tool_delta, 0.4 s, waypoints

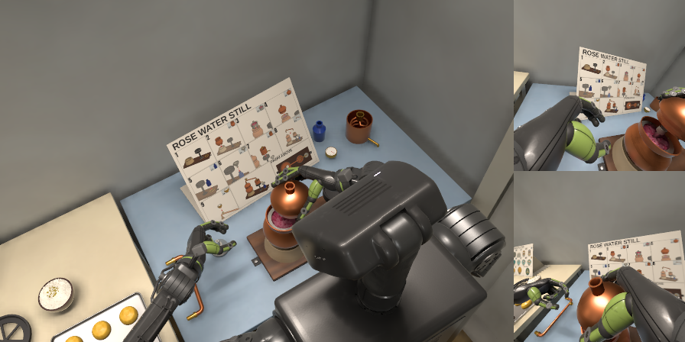R -11 1029 654, -72 59 -36, -53 -13 84, 96, tips 15 -10 124, 21 100 126, 3 104 126, -14 100 122, -28 100 105. L -174 1098 592, 70 58 41, 50 1 -87, 32, tips 15 -23 124, 23 -70 125, 6 -70 125, -10 -40 66, -21 -39 59. Base. Camera 1274, -7 81 59, 100 9 0

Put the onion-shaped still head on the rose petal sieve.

R498498529502500498485t501537503i496483503m502485501r503492501l500500500 L500500500t500500500i500501500m500500501r500500500l500500500 B500500500
